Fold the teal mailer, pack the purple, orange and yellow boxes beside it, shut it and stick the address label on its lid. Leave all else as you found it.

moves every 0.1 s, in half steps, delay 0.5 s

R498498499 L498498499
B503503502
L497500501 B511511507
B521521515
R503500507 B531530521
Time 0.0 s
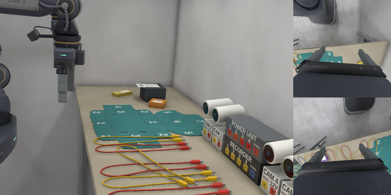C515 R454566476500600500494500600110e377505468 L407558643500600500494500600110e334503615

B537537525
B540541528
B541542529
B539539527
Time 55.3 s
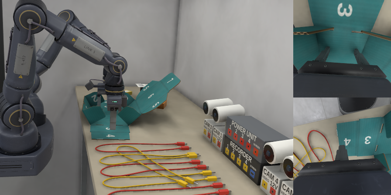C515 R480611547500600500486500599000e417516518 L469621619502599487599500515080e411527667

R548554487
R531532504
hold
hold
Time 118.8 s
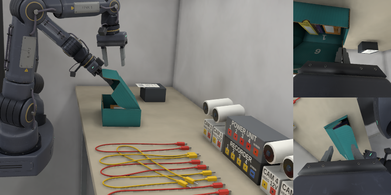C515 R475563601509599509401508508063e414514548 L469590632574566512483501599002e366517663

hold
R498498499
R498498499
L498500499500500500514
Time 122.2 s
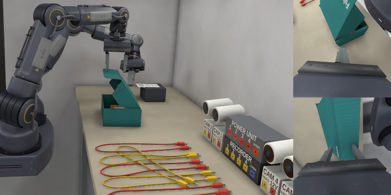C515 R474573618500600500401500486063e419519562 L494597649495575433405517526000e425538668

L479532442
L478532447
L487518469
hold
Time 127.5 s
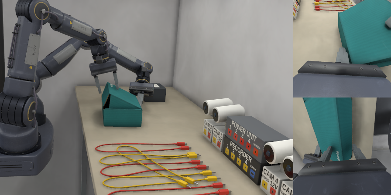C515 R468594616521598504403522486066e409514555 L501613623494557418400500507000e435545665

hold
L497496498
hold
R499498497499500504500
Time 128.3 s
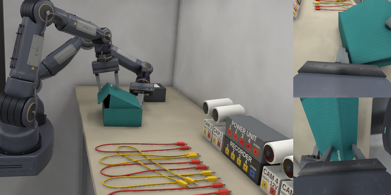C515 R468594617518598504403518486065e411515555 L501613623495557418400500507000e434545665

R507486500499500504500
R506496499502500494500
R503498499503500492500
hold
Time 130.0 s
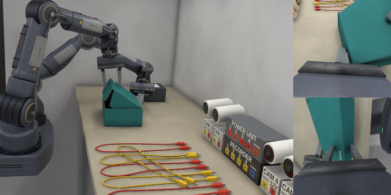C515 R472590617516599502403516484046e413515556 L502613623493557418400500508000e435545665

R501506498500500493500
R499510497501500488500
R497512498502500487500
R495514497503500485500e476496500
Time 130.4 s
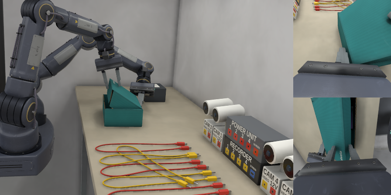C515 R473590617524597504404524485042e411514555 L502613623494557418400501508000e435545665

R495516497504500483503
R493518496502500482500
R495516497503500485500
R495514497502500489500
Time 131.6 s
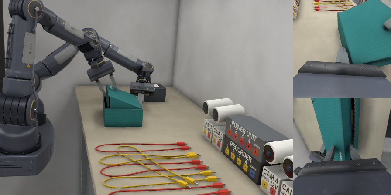C515 R471597616545589508412546486046e401513554 L502613623493557418400500508000e435545665

R485508494494500534500
R485508494495500533518
R487506498495500533500
R488508497495500533500
R489512498494500530500
R492514497495500525500
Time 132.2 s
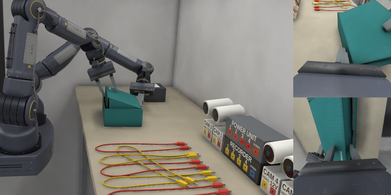C515 R469598616533594506407534485052e407514555 L502613623493557418400500508000e435545665

R494514498497500522500
R496516499498500521500
R496514499497500515500
R497512498497500508500
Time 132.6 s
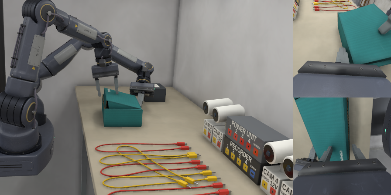C515 R467600615511599502402511485065e414516557 L501613622493556418400500509000e435545665

R498508499499500504500
hold
hold
R497468498 L509472526
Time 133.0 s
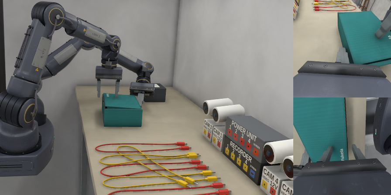C515 R467603615496600500401496484064e420518561 L501613622493557418400500509000e435545665

R499432494500504500495 L519444554501500498510
R508422484501522498500e485488480 L516436569511504491506
R517438468502542497490e483488479 L505444571524510482509
R523460460503552495500 L493456563535514473500
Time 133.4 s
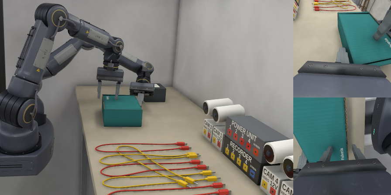C515 R467603615494600499401494484064e421518561 L501613622493556418400500509000e435545665

R526478455503558495494 L486470556545516465503
R529486454503560495500 L481478553550516462500
R529488454503560495495 L480482554552516463507
R529488454503560495500 L480482559553514461500
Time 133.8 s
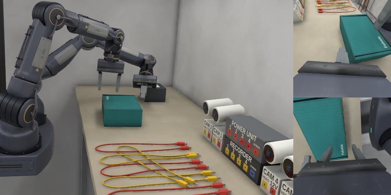C515 R468591613494600500400494496054e417516556 L505602635494562421401505511004e433544666

R530490453503560495495 L479482563553508458508
R530488453504558493500e486496488 L477486569548494458500
R527488453504558493495 L474494574539480457509
R527488453503560495500 L473504576525464459500
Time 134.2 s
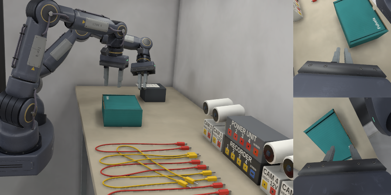C515 R475586603499600504408498539043e415514551 L502596648506584446407524527019e421531663

R530488453503560495495 L475512572510452463506
R531488454502558494500 L477520566498444467500
R526490458502554494500 L476522561491442470507
R515492471502534497500 L474524560487442472500
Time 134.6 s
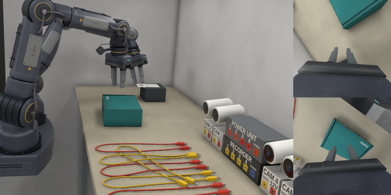C515 R481584593506600506434499576033e412513547 L498593662534592480417539540035e400519661

R503496488501512498500 L476524556486446474500
L484514535492466483500
L493502510497488493500
hold
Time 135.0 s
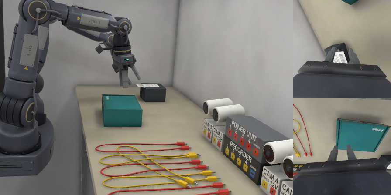C515 R488581583512599504474499596028e411513546 L493597678560580503420559512049e387516661

hold
hold
hold
hold
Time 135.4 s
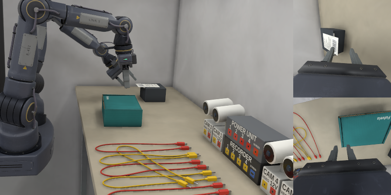C515 R489581581514599504484498599028e410513545 L489601688568571517431570483050e386516660

hold
R497500501
hold
R498498499
hold
L511502502
L531508511
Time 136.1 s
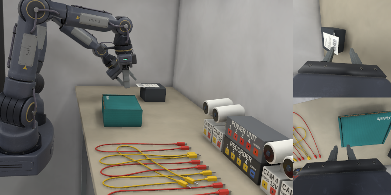C515 R489581581514599504484498599028e410513545 L489601687568571517431570483050e386516659

L540510513500500500497
L537506510
L530498509
L527496506
L521494505501500498460
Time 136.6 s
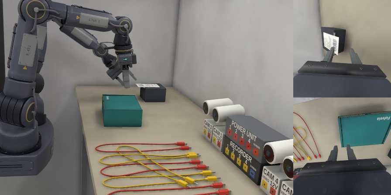C515 R489581581514599504484498599028e410513545 L491601688568571517431570483050e389516660

L511488502501500498460
L502484501500500500467
L504480501
L506490502
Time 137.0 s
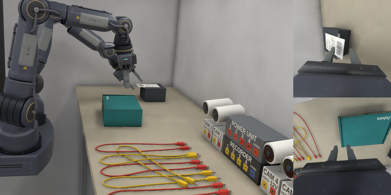C515 R489581581514599504484498599028e410513545 L499603691568571517431570482047e396518661

hold
L494486498
L489474495
L485460494
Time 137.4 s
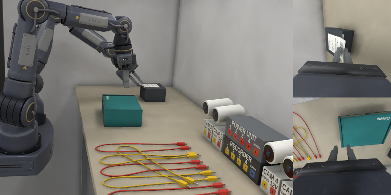C515 R489581581514599504484498599028e410513545 L501600691568571517431571483004e397518661

L480452494
L476444489500502500500
L475440480500506500500
L475446459499520497500
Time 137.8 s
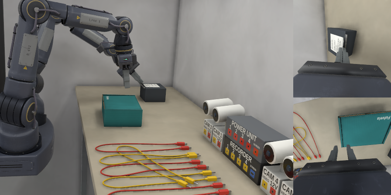C515 R489581581514599504484498599028e410513545 L501598691568571517431570483000e395518660

L480464426496540495500
L483478404496554495500
L487490394496560492500
L489496391496562492500
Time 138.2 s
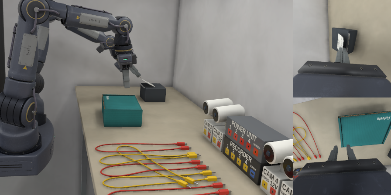C515 R489581581514599504484498599028e410513545 L497587689569571516431570483000e386515659

L487500392496562492500
L485498393494562491500
L485498393493562493500
L483498394495562494500
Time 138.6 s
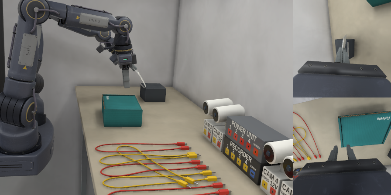C515 R489581581514599504484498599028e410513545 L493581673572569492431573504000e377516662

L482498396496560492500
L479498396496562492500
L479498396496562492500
L479498399496562492500
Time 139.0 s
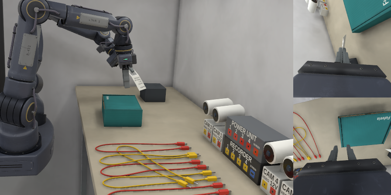C515 R489581581514599504484498599028e410513545 L490580650564563457444577530000e380516663

L478498401495562494500
L482500427496546495500
L490500464498522496500
hold
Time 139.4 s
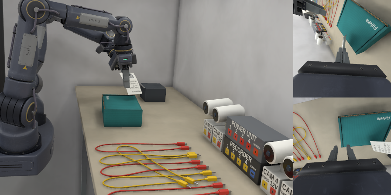C515 R489581581514599504484498599028e410513545 L486580627541559430467581549000e390518664

hold
hold
L498498499
L497502498
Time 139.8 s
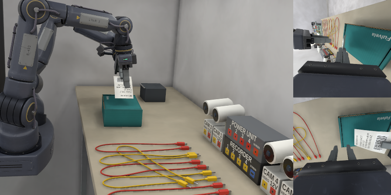C515 R489581581514599504484498599028e410513545 L482580609514555418491583554000e400520663

L498514496
L499526497
L499528497
R497502505 L497522501
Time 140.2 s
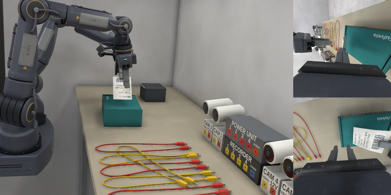C515 R489581581514599504484498599028e410513545 L482580609513555417492584554000e400520663

R491518535 L497524508
R486536568 L496526517
R485546575 L495530521
R487548561e505512554 L494530520
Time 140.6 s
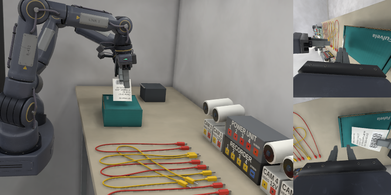C515 R489581581514599504484498599028e410513545 L482584609513555417492584554000e402521663

R489552545e503512548 L494530515
R490550532 L495528514
R493546522 L497528512
R497540512 L496526509500500500510
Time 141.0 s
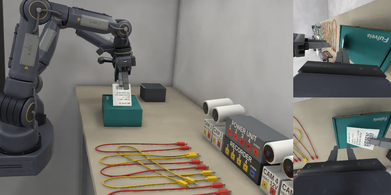C515 R487586591514599504484499599028e411514553 L481590611514555417492584554000e404522665

R498530506 L497516505500500500509
R497524501
R497512498
L498496503
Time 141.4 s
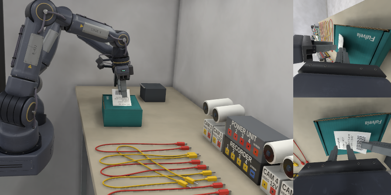C515 R485598600514599504484499599028e412516562 L481597615514555417492584554000e406524667

L495494521
R498504496 L490486539504500501511
R498488499 L477468562517500504500
R498472503 L463452579532500507526
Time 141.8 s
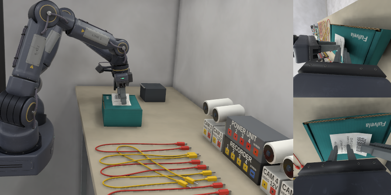C515 R485603602514599504484498599028e413517563 L480600616513554417492584554008e407525667

R494464520 L454436589546500507500
R491470538 L449426593556502509521
R490488551 L446422597560500512500
R491506549 L451426593555500511500
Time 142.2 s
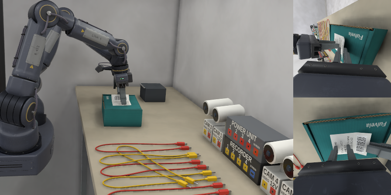C515 R485603602514599504484499599028e413517563 L479598623513557419491582556008e402523668

R491518530 L468454558534500506500
R497524512 L488484518
R499526502 L498498499503500502500
R498524499
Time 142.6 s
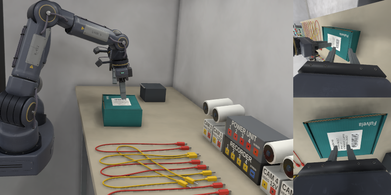C515 R484597608514599504484498599028e413518566 L469584643509582444487557581050e387517664

R498514496
R498500496
R498466492
R501430481500500500505e489488478
